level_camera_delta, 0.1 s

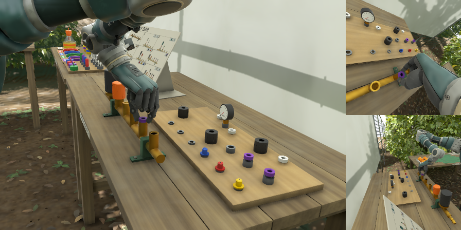R -65 273 723, 2 100 -2, 92 -2 -39, 8, tips 15 31 124, 16 63 125, 7 45 63, -10 43 56, -22 41 51. Base. Camera 369, 1 34 94, 100 -4 0

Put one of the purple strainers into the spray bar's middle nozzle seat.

R500499500500500500498t499500500i500499500m500500500r500500500l500500500 B500500500
